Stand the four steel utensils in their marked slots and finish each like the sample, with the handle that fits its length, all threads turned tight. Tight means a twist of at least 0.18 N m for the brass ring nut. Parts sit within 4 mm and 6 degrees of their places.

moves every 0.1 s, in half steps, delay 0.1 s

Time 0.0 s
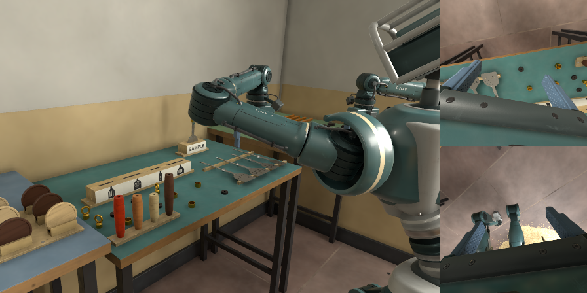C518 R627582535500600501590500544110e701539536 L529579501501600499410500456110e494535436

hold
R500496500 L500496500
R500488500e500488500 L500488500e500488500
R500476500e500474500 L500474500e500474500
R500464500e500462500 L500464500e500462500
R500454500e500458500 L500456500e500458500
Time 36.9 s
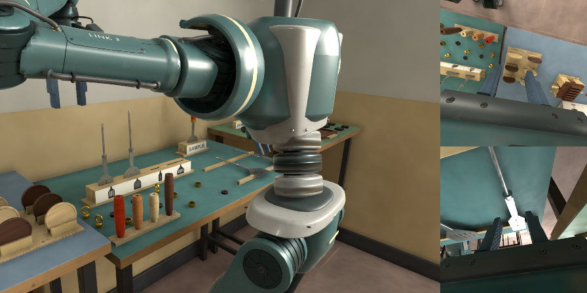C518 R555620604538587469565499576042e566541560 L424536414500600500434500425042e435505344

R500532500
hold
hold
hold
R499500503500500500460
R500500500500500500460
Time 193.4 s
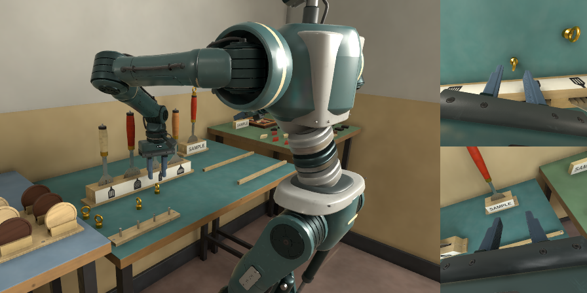C518 R522576601439548563572500570042e627529574 L450614509501600500415501447036e437521445

hold
hold
hold
L500516500500494500488
L500532500500488500500
L499542498500490500500e506520508
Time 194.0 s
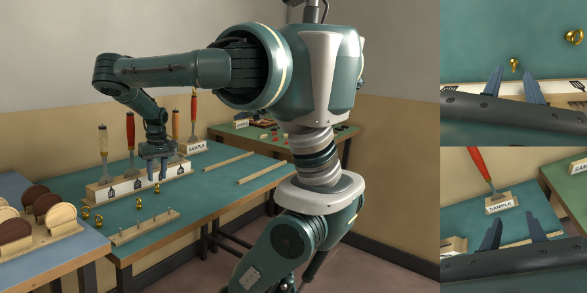C518 R522576601439548563572500570042e627529574 L450616509500600500417500444035e438523446

L500540500e507518510
L500526500e504512505
Le502504504
hold
hold
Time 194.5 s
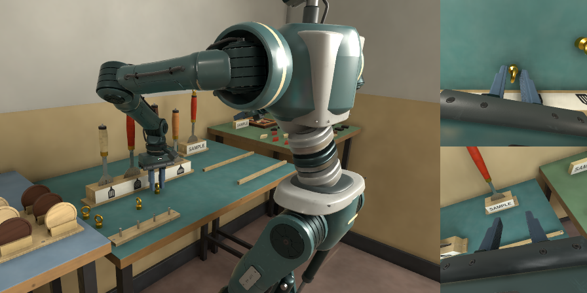C518 R522576601439548563572500570042e627529574 L450624508501600500420500440024e439527448

L500500500500500500476
L500500500
hold
hold
hold
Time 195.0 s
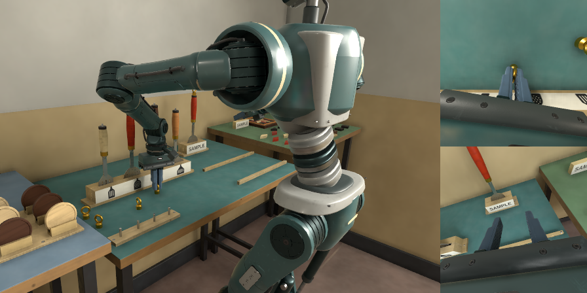C518 R522576601439548563572500570042e627529574 L450624508500600500420500440006e439527448

hold
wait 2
L503474501500488500500
L504444505500472500500
L511416510500452500500
L521400517500434500500e494448496
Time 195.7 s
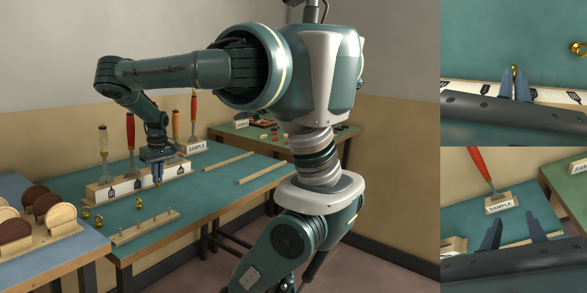C518 R522576601439548563572500570042e627529574 L451616509500600500429500429006e438524446

L525394526500426500500e499444507
L525396532500424500500e505446515
L525400537500424500500e509452525
L523400542500424500500e513452529
L517402549500424500500e518452536
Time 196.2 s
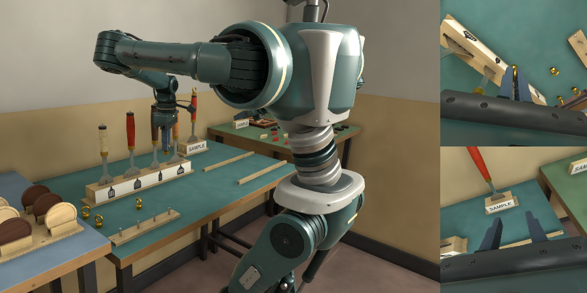C518 R522576601439548563572500570042e627529574 L457588518500600500491500400006e438510449

L514406555502426499500e523452536
L507408565502426499500
L501414572500424500500
L496424580500424500500
L493436582500428500500
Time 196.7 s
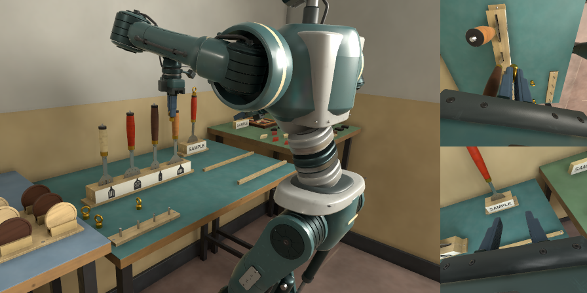C518 R522576601439548563572500570042e627529574 L459563535500600499558499419006e445498460

L492452571500442500500
L496470554503460501500
L498486529503480501500
hold
hold
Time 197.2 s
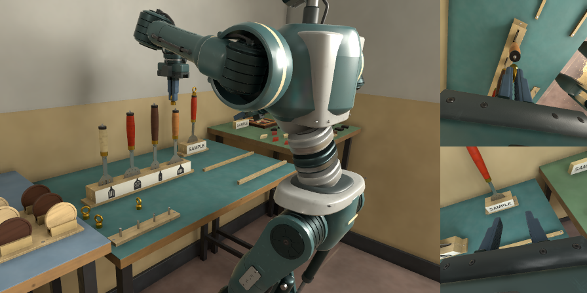C518 R522576601439548563572500570042e627529574 L458554549501600500585499447006e456496474

L497500499500500500500
hold
L500502500
L503502503
L505502506e508496508
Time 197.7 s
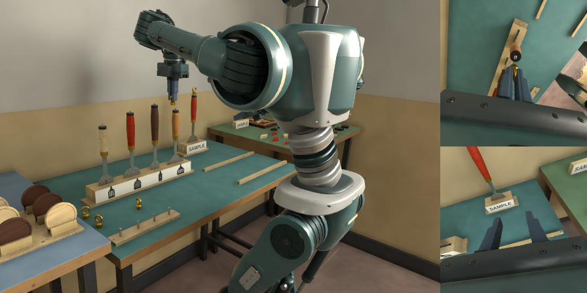C518 R522576601439548563572500570042e627529574 L458554549501600500585499447006e455496474

L506504508e509498509
L506504508e509498509
L506506508e507502506
L504504509
L503508507
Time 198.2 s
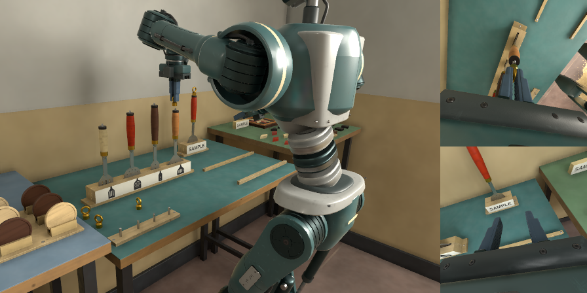C518 R522576601439548563572500570042e627529574 L459555551501600500585499447006e457496476

L504508505
L501510502
L500510500
L500510500
L500510500
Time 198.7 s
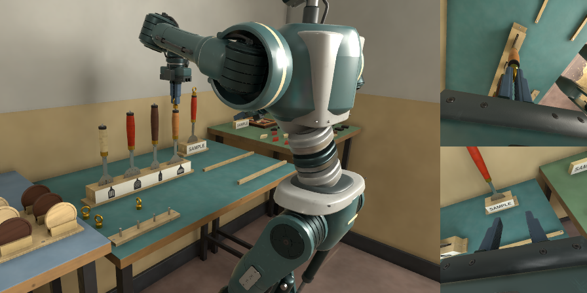C518 R522576601439548563572500570042e627529574 L460557552501600500585499447006e458497478

hold
hold
L500500500
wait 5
L498500501500528500500
L498500501500558500500
L500500500500582500500
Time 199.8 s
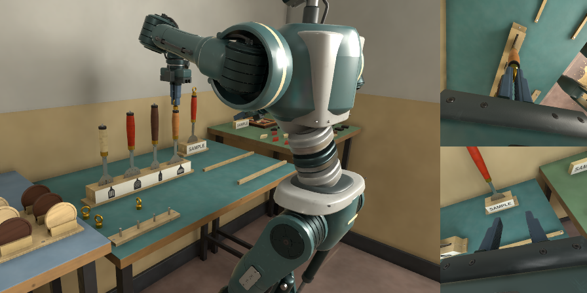C518 R522576601439548563572500570042e627529574 L460558552501600499580499441006e458498478

L500500500500600500500e498506501
L500500500500608500500
L500500500500610500500
L500500500500610500500e498506501
L500500500500608500500
